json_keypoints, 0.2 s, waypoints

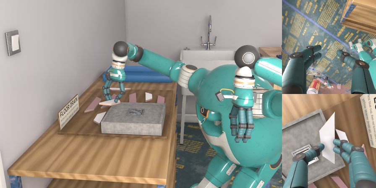R 502 -274 141, 22 -2 -98, 54 -83 14, 22, tips 0 -21 145, 12 18 147, -12 18 147. L 368 400 199, 13 8 -99, -38 -92 -12, 39, tips 0 29 145, 12 -28 147, -12 -28 147. Base. Camera 1040 1063 628, -44 -85 -31, -89 46 -2
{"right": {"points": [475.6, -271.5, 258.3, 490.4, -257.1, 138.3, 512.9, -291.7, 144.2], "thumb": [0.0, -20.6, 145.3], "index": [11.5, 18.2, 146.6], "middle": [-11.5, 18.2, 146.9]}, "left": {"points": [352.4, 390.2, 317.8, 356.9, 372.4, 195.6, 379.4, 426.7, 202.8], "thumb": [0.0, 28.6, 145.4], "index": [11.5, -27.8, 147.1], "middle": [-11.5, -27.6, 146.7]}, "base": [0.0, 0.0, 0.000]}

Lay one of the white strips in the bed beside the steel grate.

{"right": {"points": [464.3, -271.0, 252.5, 466.3, -263.0, 132.0, 485.8, -281.7, 134.1], "thumb": [0.0, -5.5, 139.3], "index": [11.5, 7.1, 142.6], "middle": [-11.5, 6.1, 142.8]}, "left": {"points": [352.6, 390.0, 317.8, 357.0, 372.3, 195.5, 379.6, 426.7, 202.8], "thumb": [0.0, 29.2, 146.1], "index": [11.5, -27.4, 146.3], "middle": [-11.5, -28.2, 146.7]}, "base": [0.1, 0.0, 0.000]}
